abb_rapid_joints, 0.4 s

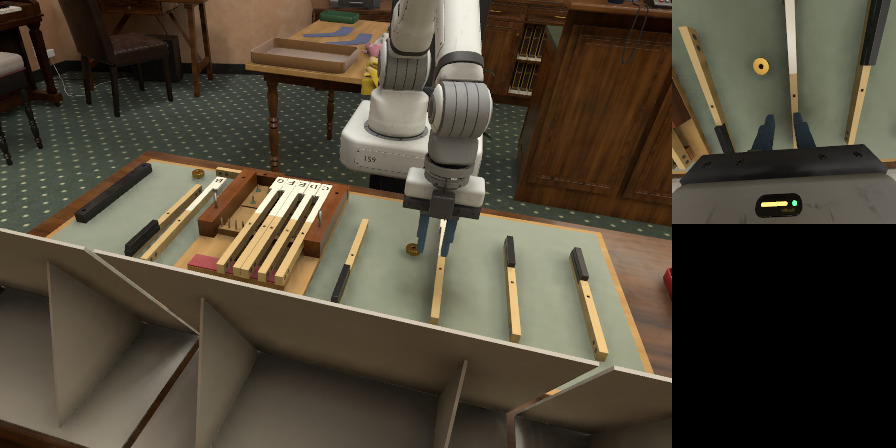R joints -15 33 100 0 47 14, 590 138 88, 0 0 -100, -1 100 0, 26. Torso joints 513. Base. Camera 1230 125 529, -81 -19 -55, -25 97 4
MoveAbsJ [-14.6,33.4,99.6,0.0,47.0,13.9], vmax, fine, tool0;
g_MoveTo 26.4;
Set_torso [512.9];
Set_base [0.0,0.0,0.0];

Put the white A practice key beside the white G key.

MoveAbsJ [-16.3,35.6,99.3,0.4,44.9,15.3], vmax, fine, tool0;
